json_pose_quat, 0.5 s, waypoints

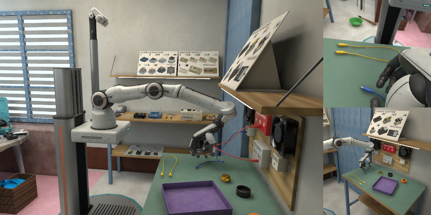R 677 -187 830, 2 -40 -92, -93 32 -16, 12, tips 24 43 155, 25 90 157, 9 62 105, -14 57 94, -31 55 85. Base. Camera 604 -1299 1297, -13 98 -18, 99 13 1
{"arm": {"position": [0.677, -0.187, 0.830], "rotation": [0.107, 0.555, -0.806, 0.174], "gripper": 0.012, "thumb": [0.024, 0.043, 0.155], "index": [0.025, 0.090, 0.157], "middle": [0.009, 0.062, 0.105], "ring": [-0.014, 0.057, 0.094], "little": [-0.031, 0.055, 0.085]}, "base": [0.000, 0.000, 0.000]}

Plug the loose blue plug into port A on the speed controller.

{"arm": {"position": [0.652, -0.203, 0.794], "rotation": [0.107, 0.563, -0.801, 0.176], "middle": [0.008, 0.062, 0.105], "little": [-0.030, 0.056, 0.084]}}
